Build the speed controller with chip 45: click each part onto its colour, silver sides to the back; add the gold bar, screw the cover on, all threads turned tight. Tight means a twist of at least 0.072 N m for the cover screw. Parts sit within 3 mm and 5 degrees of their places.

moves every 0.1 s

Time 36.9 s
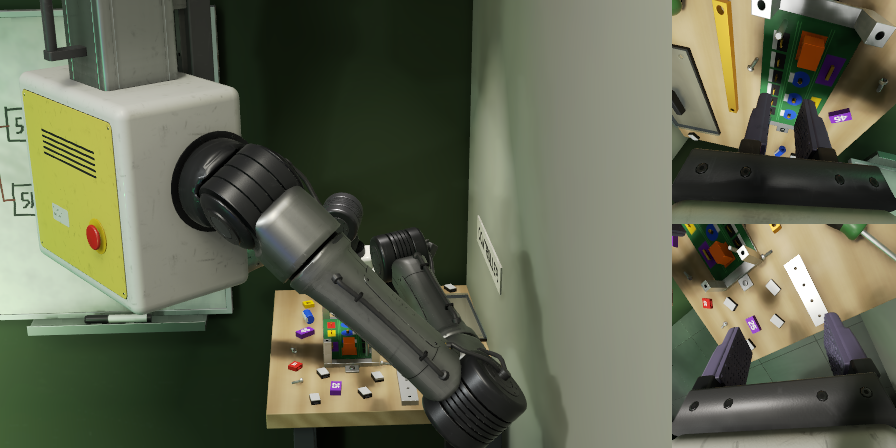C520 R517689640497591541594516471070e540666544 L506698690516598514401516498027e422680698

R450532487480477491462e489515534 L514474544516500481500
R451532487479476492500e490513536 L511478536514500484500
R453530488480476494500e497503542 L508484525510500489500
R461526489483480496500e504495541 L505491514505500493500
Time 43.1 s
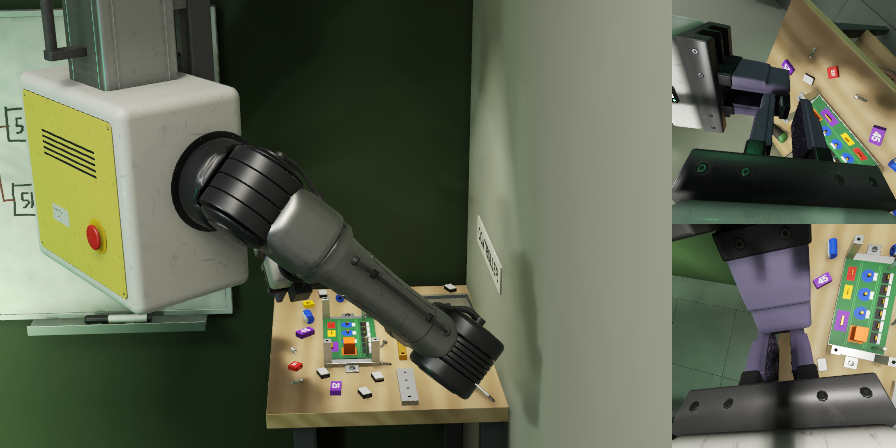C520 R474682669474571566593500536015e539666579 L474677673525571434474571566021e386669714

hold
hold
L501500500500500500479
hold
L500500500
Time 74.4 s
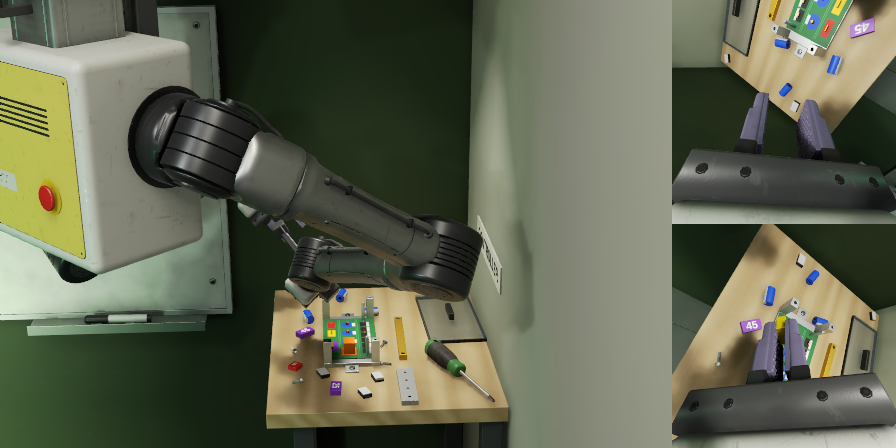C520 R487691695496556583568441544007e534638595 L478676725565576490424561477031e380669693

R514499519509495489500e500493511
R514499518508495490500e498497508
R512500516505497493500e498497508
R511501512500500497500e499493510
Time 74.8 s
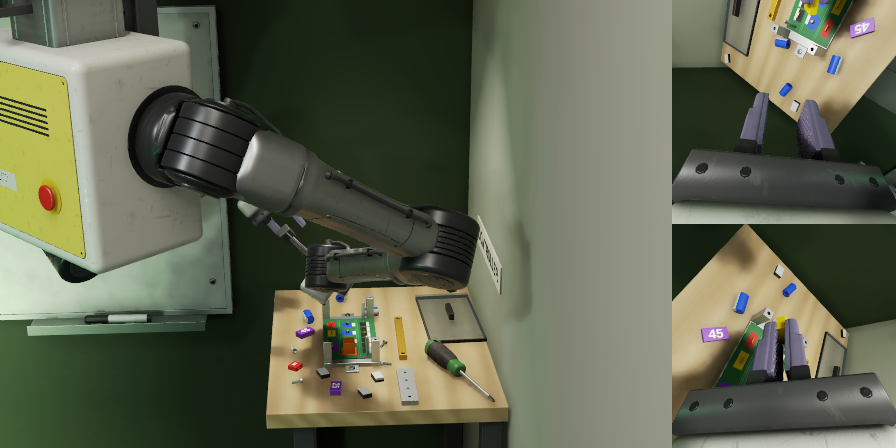C520 R493691702497548588555428541007e534635599 L478676725565576490424561477031e380669693

R507504506490505504500e502483516
R503506499481509511500
R501506495476513515500
R500507493474515516500
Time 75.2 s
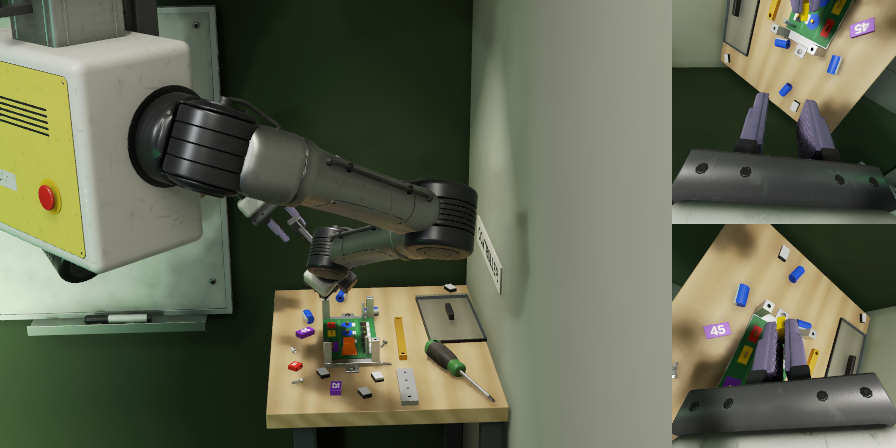C520 R495693703499565576569445548007e535626607 L478676725565576490424561477031e380669693

R499507492473517515500
R499507492473519514500
R499507492474520512500
R499506492474521510500e488489521
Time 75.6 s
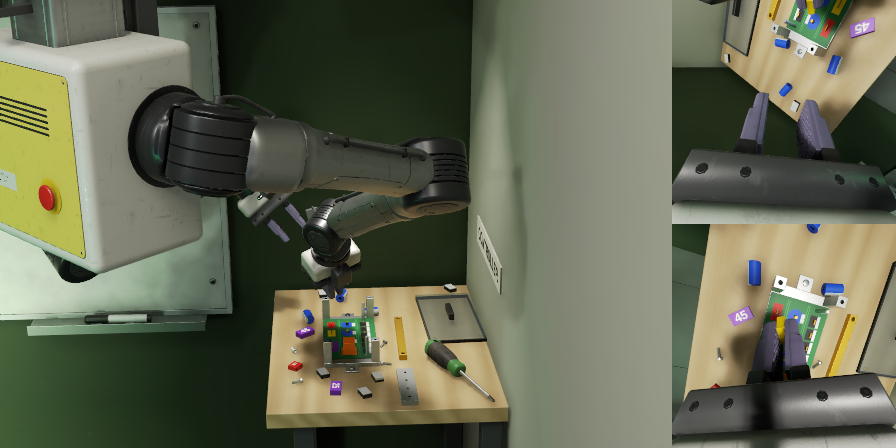C520 R494696700499588548589478541007e533614618 L478676725565576490424561477031e380669693

R499506491473522507500
R499505491474522506500
R499505492476521504500
R499508493480518502500e483510512
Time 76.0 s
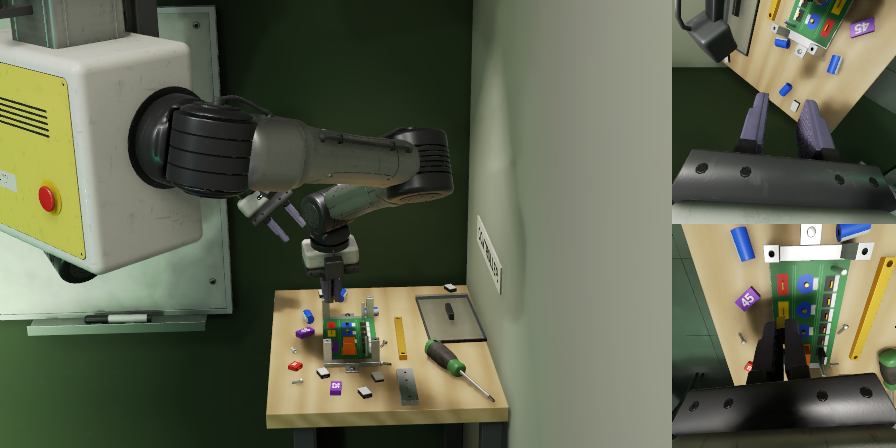C520 R494698697500599513599498515007e527614626 L478676725564576490424561477031e380669693

R499512495486512501500e485514508
R499514496492507500500
R500512498
R500509500
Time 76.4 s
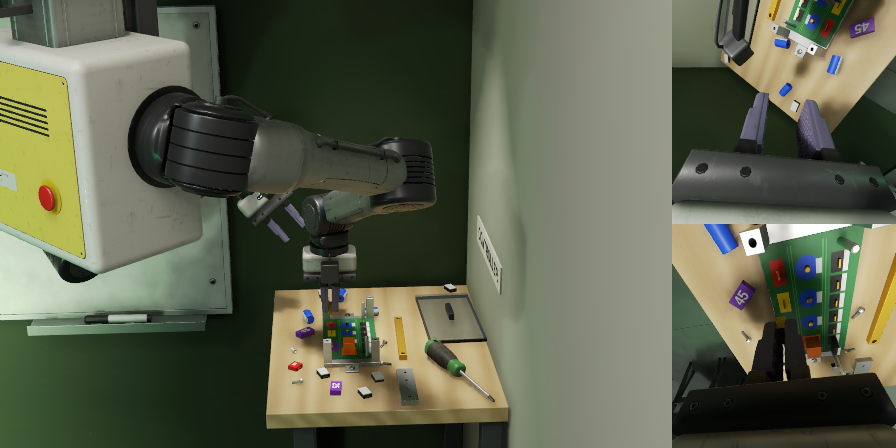C520 R494703695500600499600500503007e522619629 L478676725565576490424561477031e380669693

hold
hold
R500500500
hold
hold
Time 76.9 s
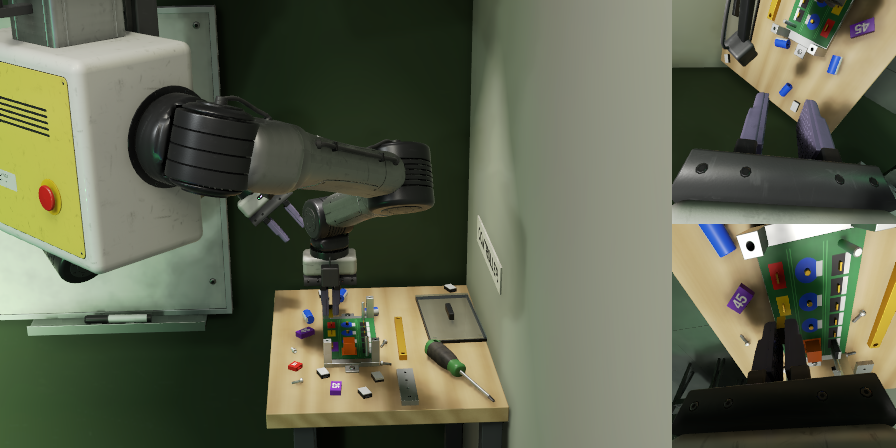C520 R494704695500600499600500503007e522619629 L478676725565576490424561477031e380669693

R501502500
R501505499
R501510499
R500513500
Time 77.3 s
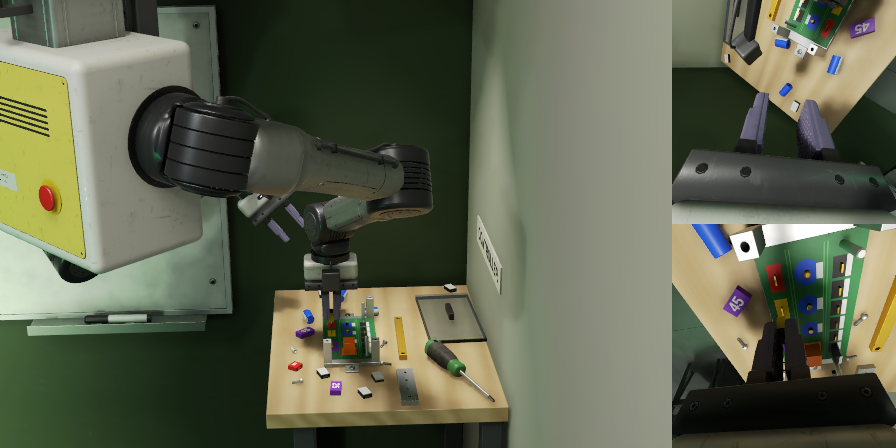C520 R494707695500600499600500503007e521621628 L478676725565576490424561477031e380669693

R500513500
R500511500
R501510500
R500508500
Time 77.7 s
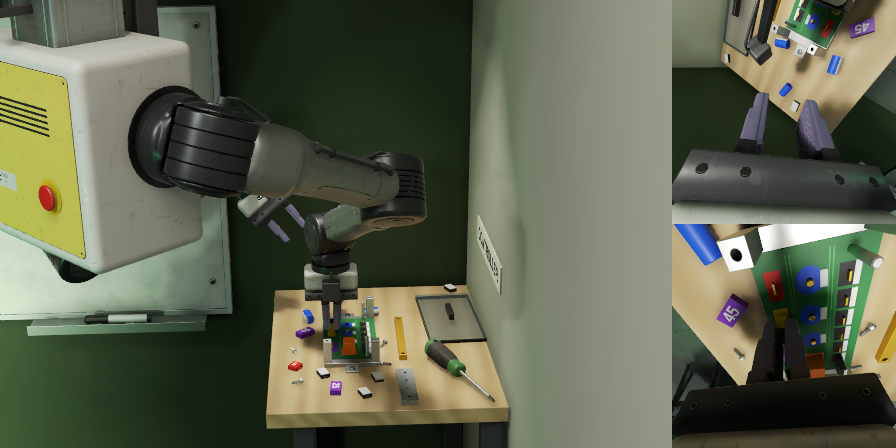C520 R494711695500600499600500503007e519624629 L478676725565576490424561477031e380669693

R500508500
R500510500
R500512500
R500512500
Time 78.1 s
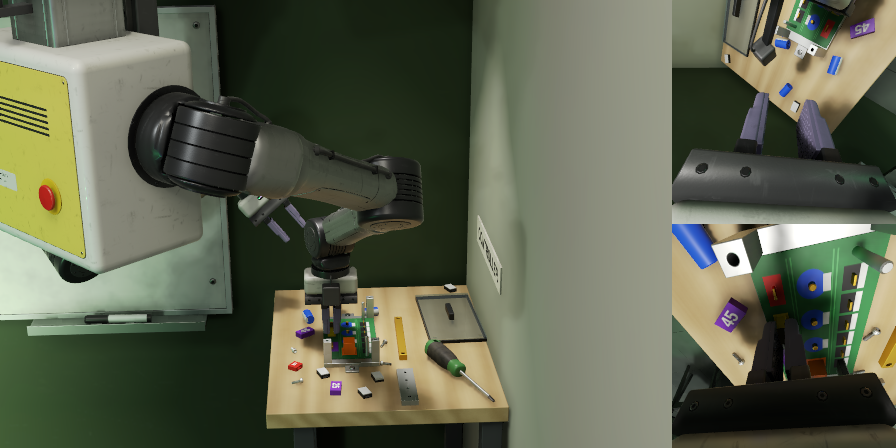C520 R494713695500600500600500503007e518625629 L478676725565576490424561477031e380669693

R501514500
hold
R501511500
R500507500
R500503500
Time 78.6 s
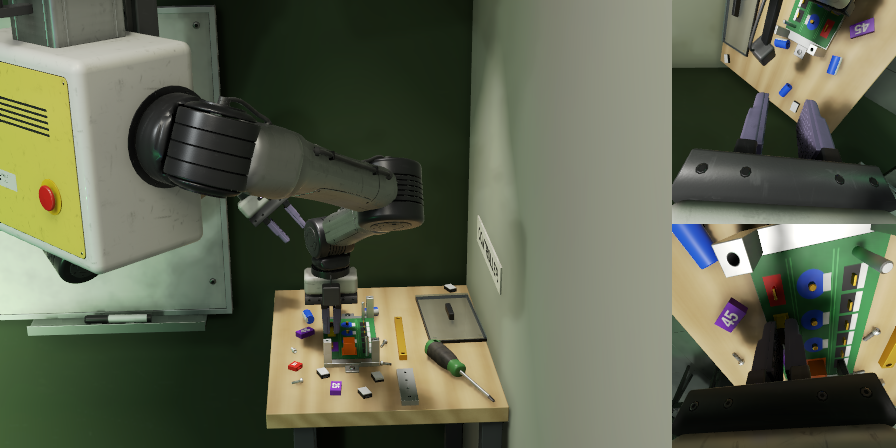C520 R494713695500600500600500503007e518626629 L478676725565576490424561477031e380669693

R500499500
hold
R500498500
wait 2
R500498500500501500510
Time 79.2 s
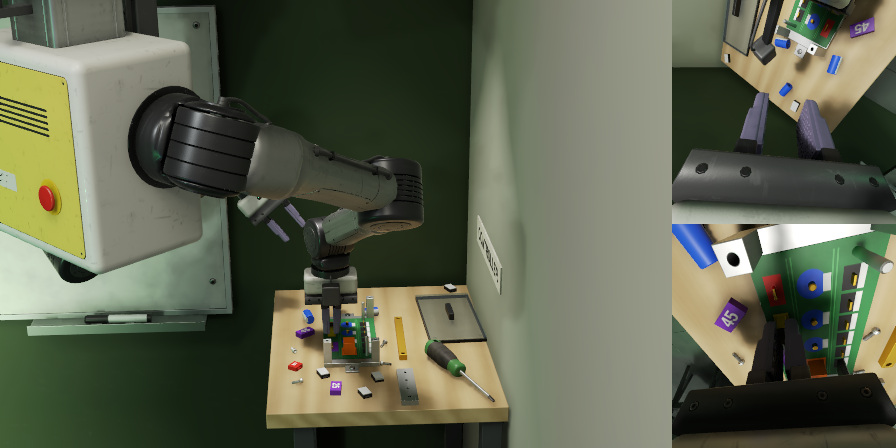C520 R494713695500600500600500503007e518626628 L478676725565576490424561477031e380669693

R500498500500500500508
R501498500500500500500
hold
hold
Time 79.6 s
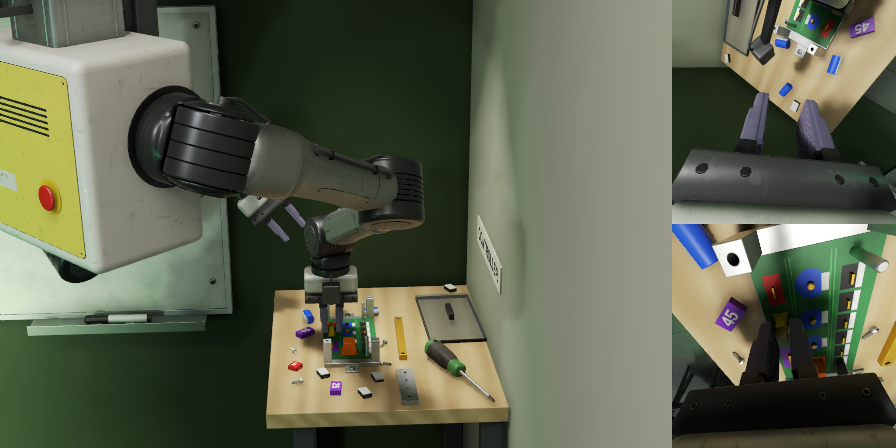C520 R494712695500600500600500503015e518625628 L478676725565576490424561477031e380669693

hold
R499500499 L500497500
R500497500 L500490500
R500492500 L500480500
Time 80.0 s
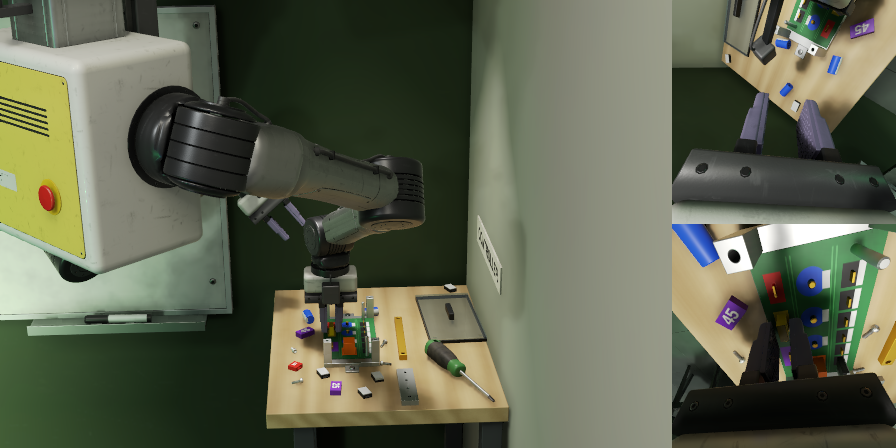C520 R494712695500600500600500503015e519625628 L478674725564576490424561477031e381669694

R499486501500501500500 L500469500
R497484501500506500500 L500468500
R493486501500513500500e503490503 L500474501
R488492502500520500519 L500485500
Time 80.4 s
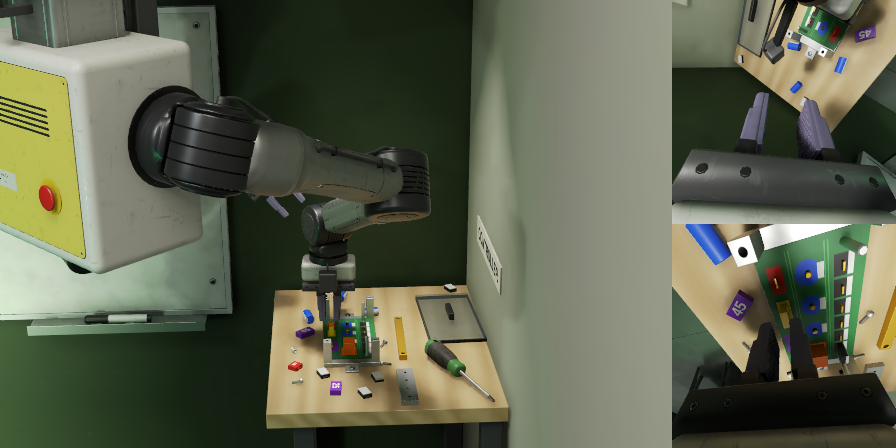C520 R493706695500600500600500494015e521621629 L478663725565576490424561477031e383666698

R483498503500526500500
R482502503500530500500 L500499500
R481504503500532500500
R482504503500531500500
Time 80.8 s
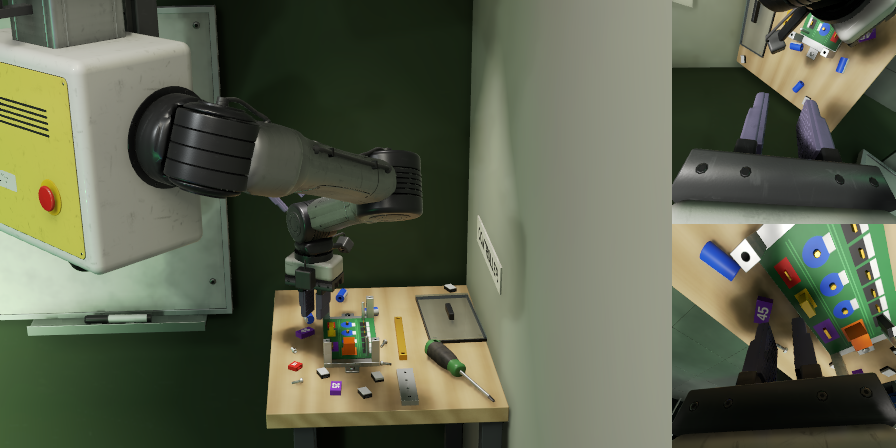C520 R486706697500600500589500455024e517623631 L478661725564576490424561477031e384666698

R483504503500530500500e490505504
R486503502500525500500e491503505
R489502502500518500500
R494501501500510500500
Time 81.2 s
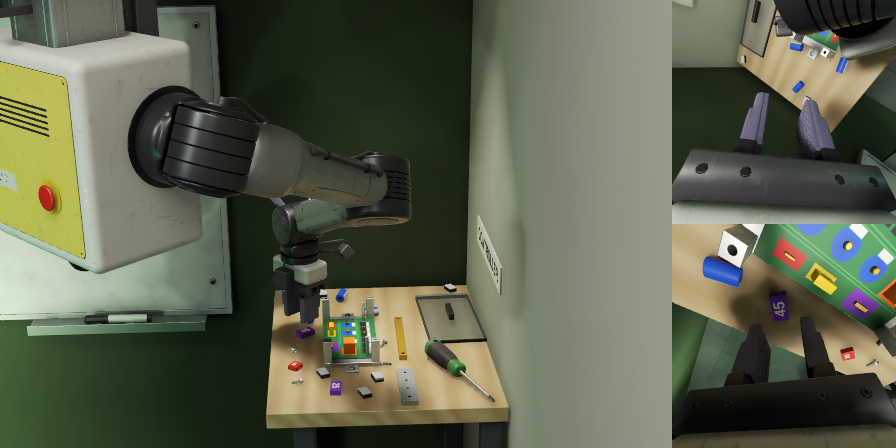C520 R480707698500600500568500426034e513625632 L478661725565576490424561477031e384666698

R498500500500504500500
R500500500
hold
hold
R500503500
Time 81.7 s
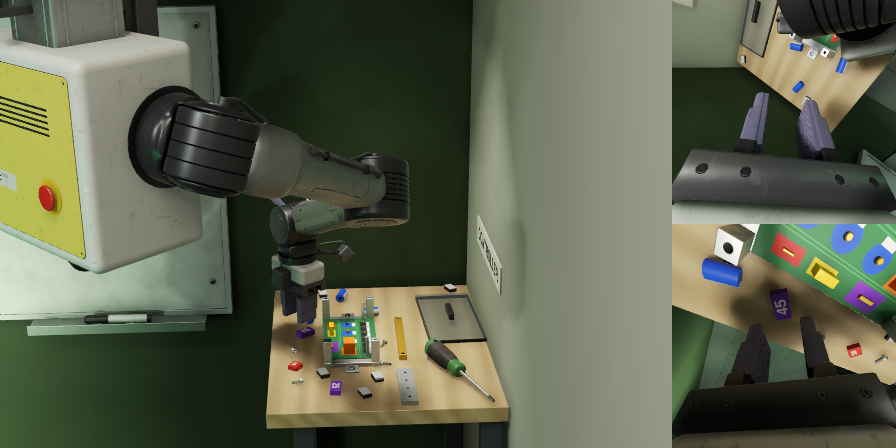C520 R479707698500600500565500424034e513626633 L478661725565576490424561477031e384666698

R500508500
R499514500
R499518500501500500500
R499518500
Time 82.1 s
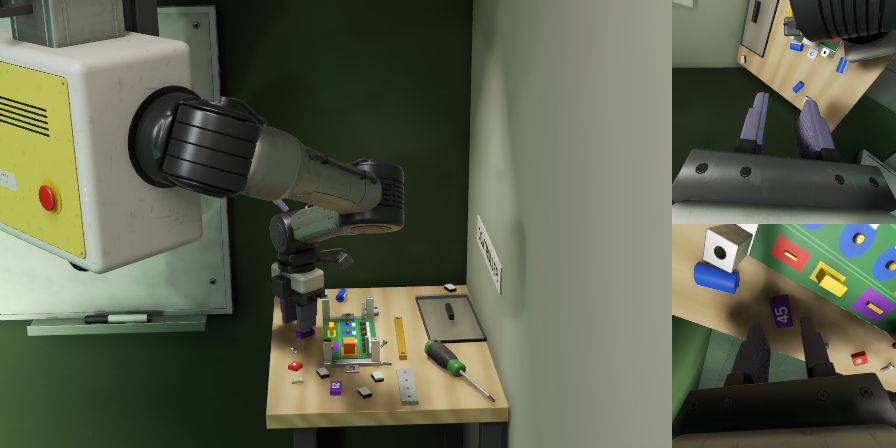C520 R479712698500600500565500424034e511629632 L478661725565576490424561477031e384666698

R501515500
R500510500
R500506500
hold
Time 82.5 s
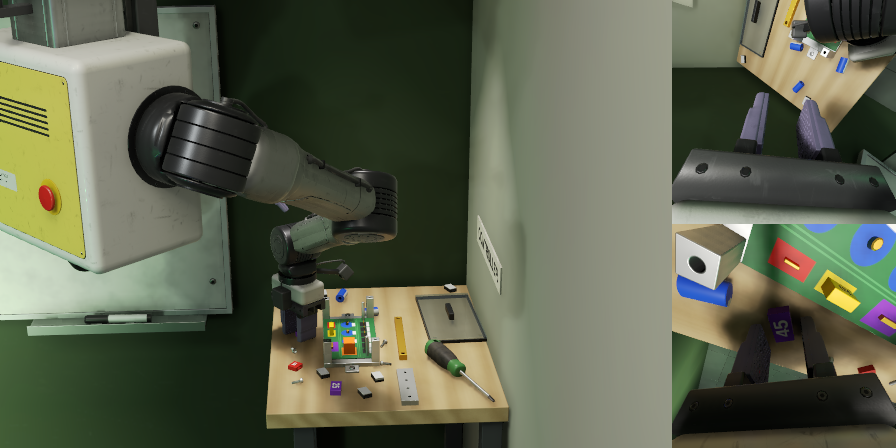C520 R479717698500600501565501424034e509632632 L478661725565576490424561477031e384666698

hold
hold
R500500500500500500466
hold
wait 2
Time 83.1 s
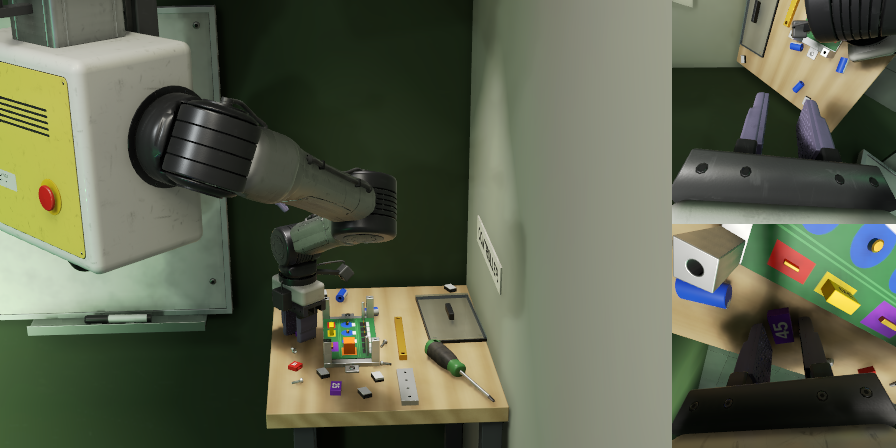C520 R479717698500600501565500424026e508632632 L478661725565576490424561477031e384666698

hold
hold
hold
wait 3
Re499504498
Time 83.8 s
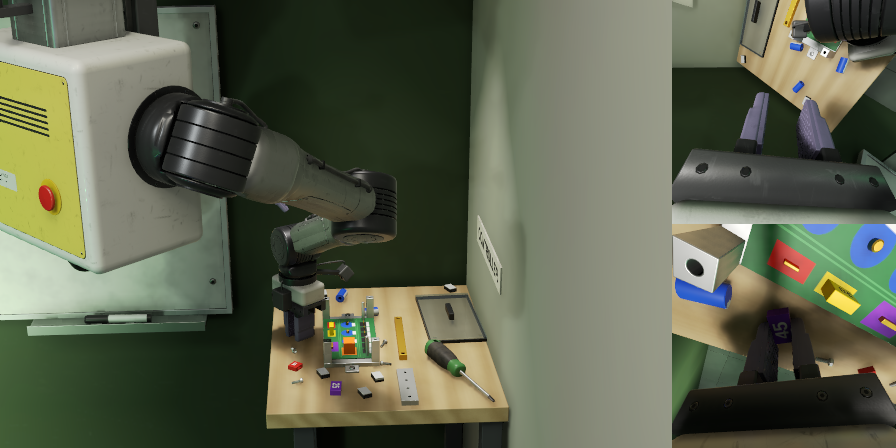C520 R479717698500600501565500424017e508632632 L478661725565576490424561477031e384666698

Re498513493
Re497521488
Re495525486
R500500500e493524486
